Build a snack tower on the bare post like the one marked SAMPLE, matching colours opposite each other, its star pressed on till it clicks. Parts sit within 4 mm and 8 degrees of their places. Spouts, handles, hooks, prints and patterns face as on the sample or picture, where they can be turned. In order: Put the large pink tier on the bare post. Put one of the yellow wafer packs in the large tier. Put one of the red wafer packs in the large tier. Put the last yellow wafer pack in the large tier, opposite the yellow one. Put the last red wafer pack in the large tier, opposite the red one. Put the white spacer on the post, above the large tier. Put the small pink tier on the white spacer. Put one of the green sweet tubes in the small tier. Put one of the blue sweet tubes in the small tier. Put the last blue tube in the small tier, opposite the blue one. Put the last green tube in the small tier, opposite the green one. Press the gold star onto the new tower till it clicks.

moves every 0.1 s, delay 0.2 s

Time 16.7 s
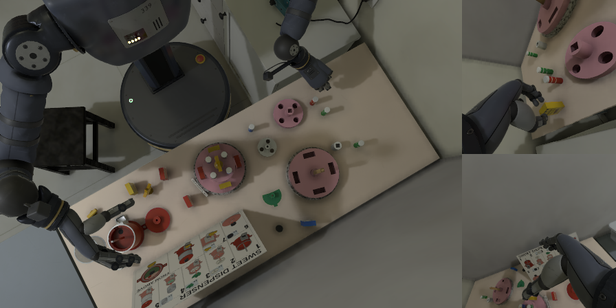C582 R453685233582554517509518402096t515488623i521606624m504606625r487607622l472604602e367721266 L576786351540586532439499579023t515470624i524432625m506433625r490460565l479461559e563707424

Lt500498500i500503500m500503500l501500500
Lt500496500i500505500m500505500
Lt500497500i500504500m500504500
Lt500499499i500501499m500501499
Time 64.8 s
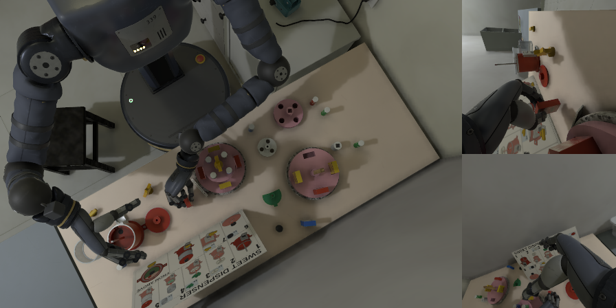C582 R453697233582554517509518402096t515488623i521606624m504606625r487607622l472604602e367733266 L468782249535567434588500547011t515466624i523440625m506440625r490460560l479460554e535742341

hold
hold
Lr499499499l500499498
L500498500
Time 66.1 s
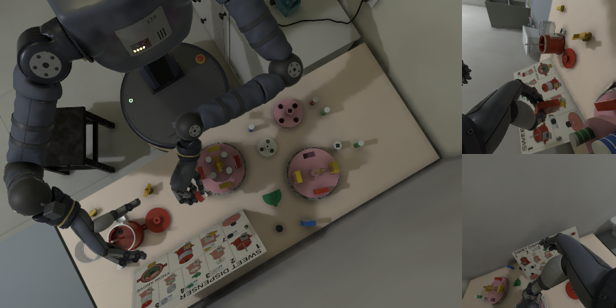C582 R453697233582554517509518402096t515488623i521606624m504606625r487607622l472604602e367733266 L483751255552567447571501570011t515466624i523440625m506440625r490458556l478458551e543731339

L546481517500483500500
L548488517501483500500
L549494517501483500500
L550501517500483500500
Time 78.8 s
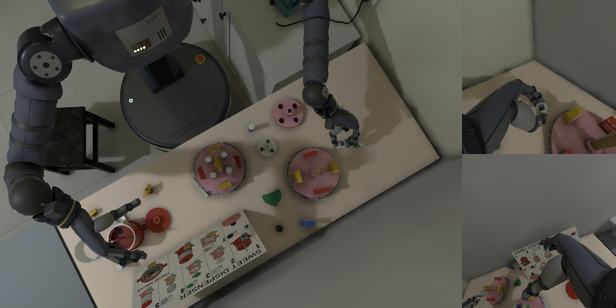C582 R453697233582554517509518402096t515488623i521606624m504606625r487607622l472604602e367733266 L592776295507581441401500488019t515470624i524436625m507435624r490458556l478459551e562735400

L479458477501494500500
L476462474501494501500
L473467471500494501500
L474475472500494500500
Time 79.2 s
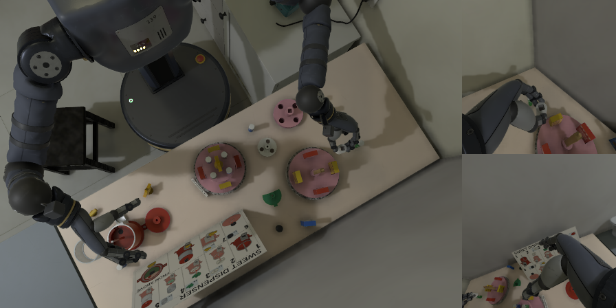C582 R453697233582554517509518402096t515488623i521606624m504606625r487607622l472604602e367733266 L584758287512581443402500480019t515470624i524436625m507435624r490457556l478458551e562736385

L478486475500495500500e491499462
L483500481
L490510489500499500500
L496512496
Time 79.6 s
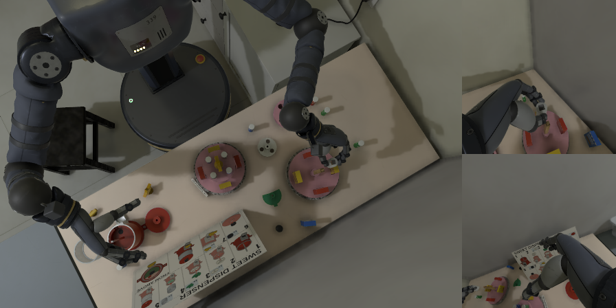C582 R453697233582554517509518402096t515488623i521606624m504606625r487607622l472604602e367733266 L573749275516581444404499472019t515470624i524436625m507435624r490457556l478458551e558736368

L499507499
hold
hold
hold
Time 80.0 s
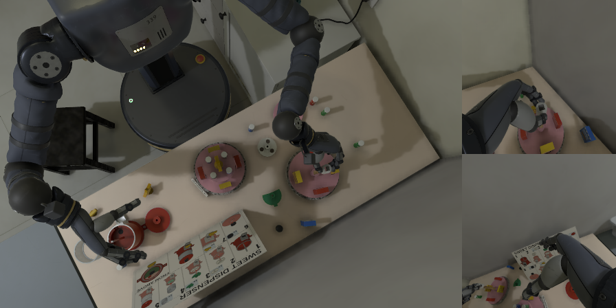C582 R453697233582554517509518402096t515488623i521606624m504606625r487607622l472604602e367733266 L572753273516582444404499472019t515470624i524436625m507435624r490457556l478458551e557738367

L500504501
L500508501
L501510500
L501510500
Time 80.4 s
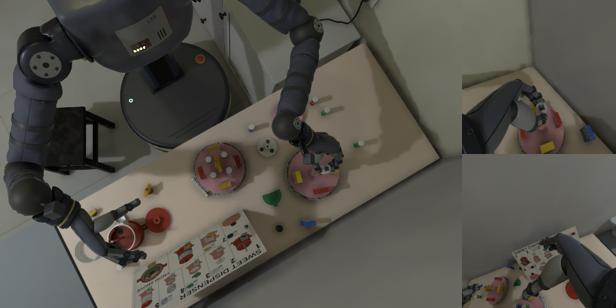C582 R453697233582554517509518402096t515488623i521606624m504606625r487607622l472604602e367733266 L571754273516582444404499472019t515470624i524436625m507435624r490457556l478458551e557738368

L500511500
L499514500
L500519500
L500524500e498506506
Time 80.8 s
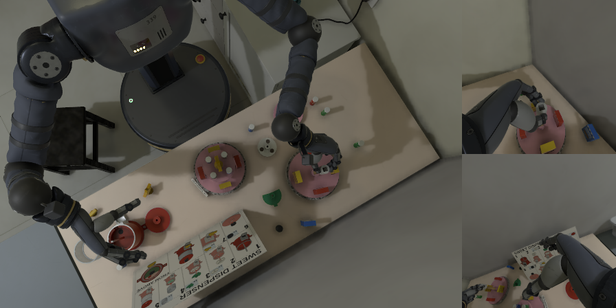C582 R453697233582554517509518402096t515488623i521606624m504606625r487607622l472604602e367733266 L572760273516582444404499472019t515470624i524436625m507435624r490457556l478458551e555740369

L500528500e497506506
L500530501
L500524500
L500517500
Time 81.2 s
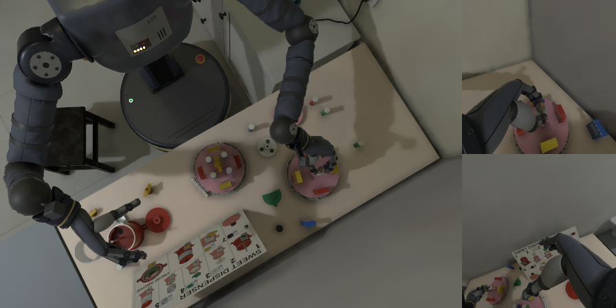C582 R453697233582554517509518402096t515488623i521606624m504606625r487607622l472604602e367733266 L572772273516582444404499472019t515470624i524436625m507435624r490457556l478458551e554743371

L500512500
L500510501
hold
L500501500
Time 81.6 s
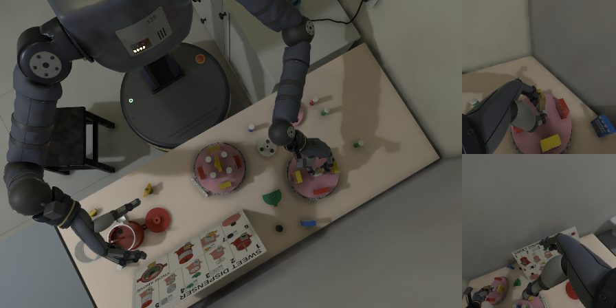C582 R453697233582554517509518402096t515488623i521606624m504606625r487607622l472604602e367733266 L572778273516582444404499472019t515470624i524436625m507436624r490457556l478458551e552746372

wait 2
Lt501492498i500505499m500503499
Lt500501500i500501500m500501500
Lt500502500i500498500m500498500
Lt500502500i499497500m500497500
Lt500503500i500496500m500496500
Lt500506500i500494500m500493500r500501502l500501501
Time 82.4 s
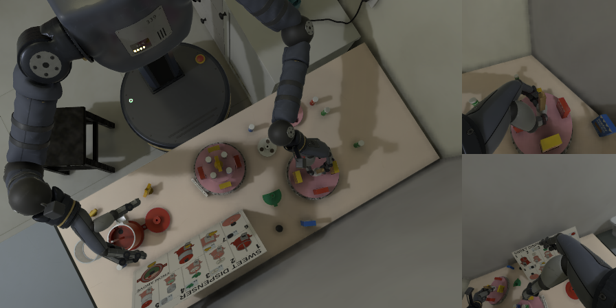C582 R453697233582554517509518402096t515488623i521606624m504606625r487607622l472604602e367733266 L572778273516582444404499472023t515472624i524434625m507434624r490457556l478458551e552746372

Lt500506500i500494500r500503503l501502505
Lm500496501r500502506l500501504
Lt500502500r500501504l501502504
Ll501501504
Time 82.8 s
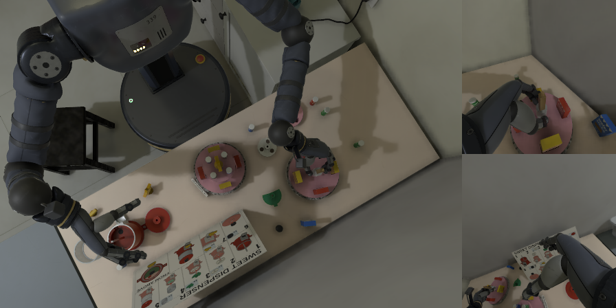C582 R453697233582554517509518402096t515488623i521606624m504606625r487607622l472604602e367733266 L572778273516582444404499472035t515478624i524428625m507427624r490459558l478460554e552746372

L499494503r500500502l501501504
L498485508r500500502
L495480518500501500500t500501501r500500502
L490481529500502500500r500500502e512493525
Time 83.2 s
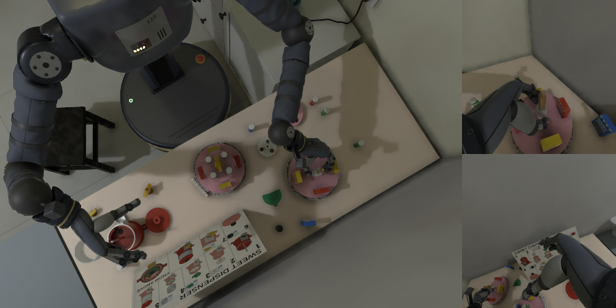C582 R453697233582554517509518402096t515488623i521606624m504606625r487607622l472604602e367733266 L571776274516582444404499472038t515479624i524427625m507426625r490460563l479461558e553745373

L487485540501504500500r500500502l500500501e514492535
L485490548502506500500r500500502e512491543
L483494551503506500500t500502500i500498500m500498500e511488547
L482497552503506501500
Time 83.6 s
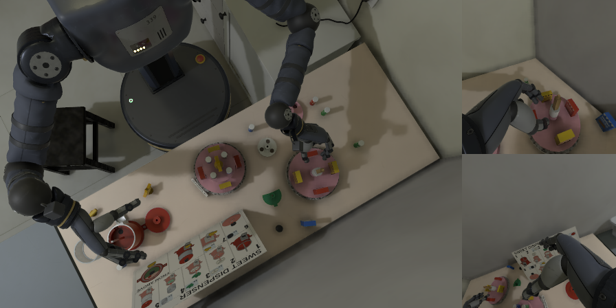C582 R453697233582554517509518402096t515488623i521606624m504606625r487607622l472604602e367733266 L567769288513582444403500476039t515480625i524427625m507426625r490460565l479461560e558742388

L482500551503507501500
L482503551502507500500
L483509548502507500500e505472546
L485514542502506501500
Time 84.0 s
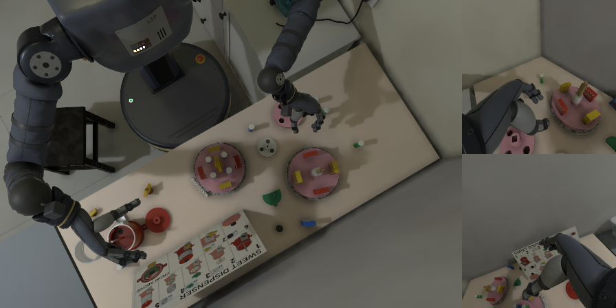C582 R453697233582554517509518402096t515488623i521606624m504606625r487607622l472604602e367733266 L560768308509584446401500484042t515482625i524425625m507425625r490460566l479461560e560737404

L489518530502504501500
L493520516501503500500
L497516506
L499508501
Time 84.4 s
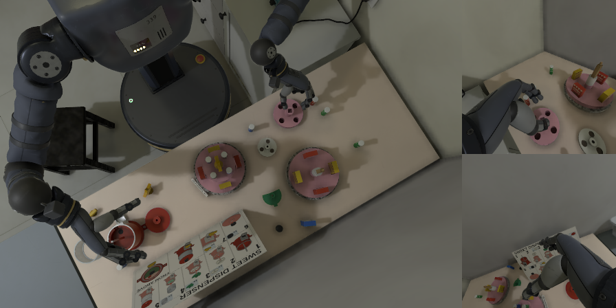C582 R453697234582554517509518402096t515488623i521606624m504606625r487607622l472604602e367733266 L553774326504585448400500493042t515482625i524425625m507424625r490460566l479461560e561726421

hold
hold
hold
L500509498501500500500t501495499i500501500m500501500
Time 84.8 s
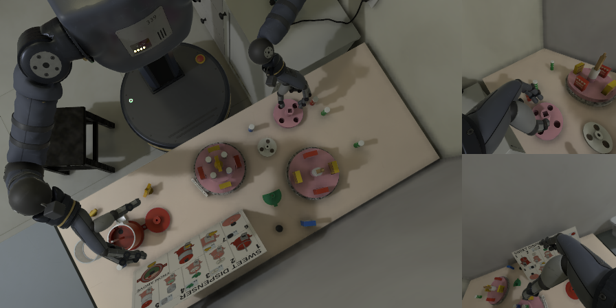C582 R453697233582554517509518402096t515488623i521606624m504606625r487607622l472604602e367733266 L552778327503585448400500494042t515482625i524425625m507424625r490460566l479461560e561727422

L501518496t501491498i500503499m500503499r500500498l500499498
L501521495t500497500i500501500m500501500r500501500l500500499
L500519495t500498500i500503500m500504500r500500501
L500515497t500492501i500511501m500511501l501500501
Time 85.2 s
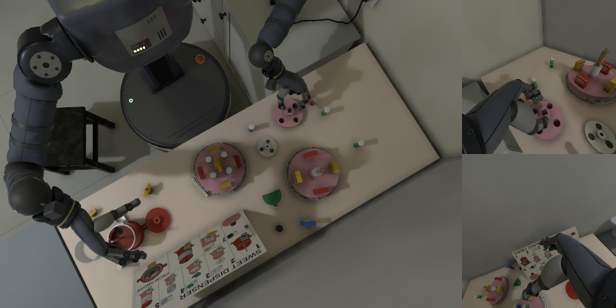C582 R453697233582554517509518402096t515488623i521606624m504606625r487607622l472604602e367733266 L552784326503586449400500494034t515476624i524427625m507426625r490460565l478461559e559731421

L500511498t500490500i500511500m500512500
L500506499t500490500i500513500m500513500
Lt500497499i500501499m499501499r500500499
Lt501488496i499504498m499504497r500500497l500500498
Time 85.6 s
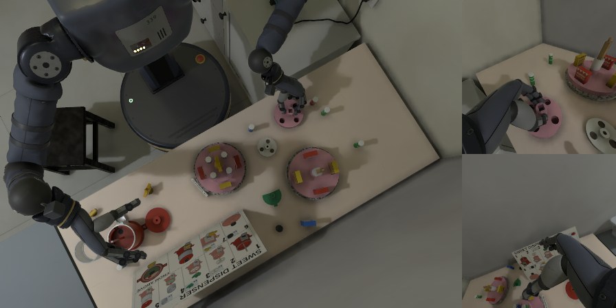C582 R453697233582554517509518402096t515488623i521606624m504606625r487607622l472604602e367733266 L553788324503586449400500494020t516471625i524436626m507436626r490460566l479461560e558733420

Lt501478492i498508496m499508495
Lt501478491i498510496m500510495r500500497l500500497
L500499500t502477492i498512497m500512496r500500497
L500490500r500500497l501499498
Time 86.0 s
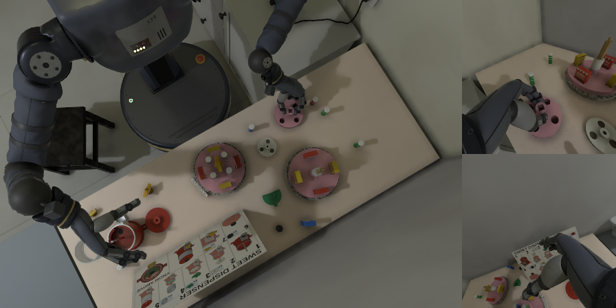C582 R453697233582554517509518402096t515488623i521606624m504606625r487607622l472604602e367733266 L552788324503586449400500494019t516469624i524436625m506436625r490460563l479461557e558734420

L500479500r500500497l501499498e507489499
L500476500r500500497l501499498
L500479500t501477492l500500498
L500488500r500499497l500500498
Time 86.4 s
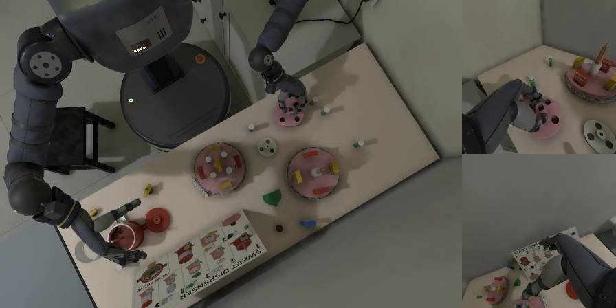C582 R453697233582554517509518402096t515488623i521606624m504606625r487607622l472604602e367733266 L552782324503586449400500494019t516470624i523436626m507436625r490460560l479460554e560730419

hold
L500499500l500499498
hold
L501497500m499512495r499499499
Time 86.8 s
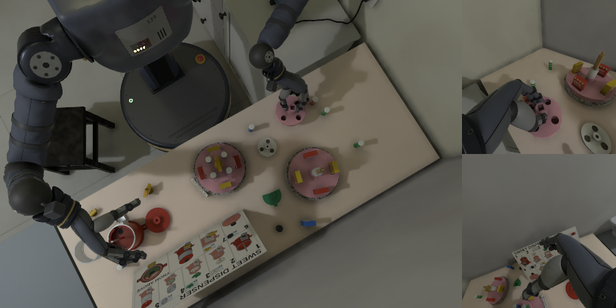C582 R453697233582554517509518402096t515488623i521606624m504606625r487607622l472604602e367733266 L553779324503586449400500494019t515470624i523436626m507436626r491459557l479459552e560729419

L506486498500499500500
L514474495
L524468489501497500500r500498499
L531466483501495500500
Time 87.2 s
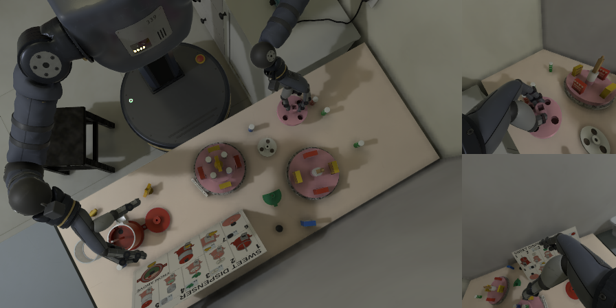C582 R453697233582554517509518402096t515488623i521606624m504606625r487607622l472604602e367733266 L555773323504586449400500493019t515470624i523436626m506436626r490458556l478459551e562727419

L534466476500495500500
L533468471500495500500e507502472
L529470466500495500500e506506462
L523472461500495499500e504510454
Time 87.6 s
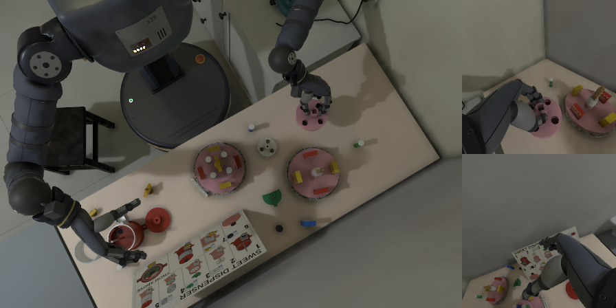C582 R453697233582554517509518402096t515488623i521606624m504606625r487607622l472604602e367733266 L568760315507586450401500487019t515470624i523436626m506436626r490457556l478459551e564725414

L516475456501494499500e500512445
L509478453501494499500e497509440
L500483450500495500500e493506439
L493488450500495500500e489503440
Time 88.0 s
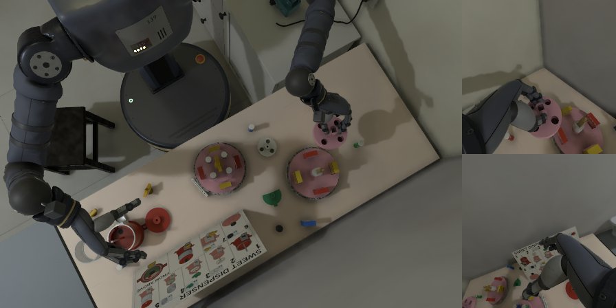C582 R453697233582554517508518402096t515488623i521606624m504606625r487607622l472604602e367733266 L578748295511587452403501478018t515470624i523436626m506436626r490457556l478459551e566730388

L488495457500496499500e487502450
L487502467500497499500e487502463
L489508479e490504478
L493511488
